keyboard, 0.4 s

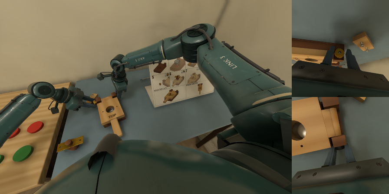R -165 421 399, -24 97 2, -47 -13 87, 25. L -293 423 335, 46 82 35, -46 -11 88, 35. Base. Head -18 48. Camera 465, 0 74 67, 100 0 0

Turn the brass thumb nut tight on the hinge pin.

R> d1 f1 i12 j6 x10 L> a1 w2 k28 l14
